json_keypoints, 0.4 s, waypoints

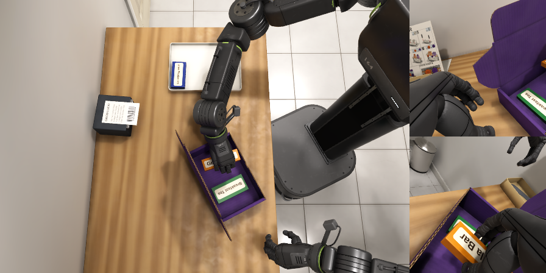R 529 -36 102, -1 0 -100, 6 100 0, 31, tips 12 18 104, 18 62 106, 3 62 105, -10 61 102, -23 58 92. L 510 222 192, -6 -42 -90, -99 14 0, 32, tips 13 -17 105, 18 -61 105, 3 -62 105, -11 -62 102, -23 -63 92. Base. Camera 666 109 1056, -11 -24 -96, -90 43 0
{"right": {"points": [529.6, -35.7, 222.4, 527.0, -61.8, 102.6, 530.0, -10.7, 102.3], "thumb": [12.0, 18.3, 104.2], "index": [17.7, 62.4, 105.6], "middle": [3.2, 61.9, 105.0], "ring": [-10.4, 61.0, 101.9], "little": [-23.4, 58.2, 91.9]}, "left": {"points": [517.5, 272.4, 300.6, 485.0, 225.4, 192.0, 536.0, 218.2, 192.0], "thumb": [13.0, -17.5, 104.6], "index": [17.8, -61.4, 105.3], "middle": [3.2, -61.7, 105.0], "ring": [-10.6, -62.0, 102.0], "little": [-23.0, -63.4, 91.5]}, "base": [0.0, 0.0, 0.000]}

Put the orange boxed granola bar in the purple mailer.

{"right": {"points": [539.1, -18.5, 156.9, 538.6, -36.5, 36.9, 538.0, -0.3, 36.9], "thumb": [12.1, 29.5, 102.1], "index": [17.5, 55.8, 104.6], "middle": [3.3, 58.7, 104.6], "ring": [-10.2, 59.2, 101.6], "little": [-23.3, 58.6, 91.8]}, "left": {"points": [517.2, 272.3, 300.7, 484.7, 225.3, 192.1, 535.7, 218.1, 192.2], "thumb": [13.1, -17.6, 104.6], "index": [17.8, -61.5, 105.3], "middle": [3.2, -61.8, 105.0], "ring": [-10.6, -62.1, 101.9], "little": [-23.1, -63.5, 91.5]}, "base": [0.1, 0.0, 0.000]}
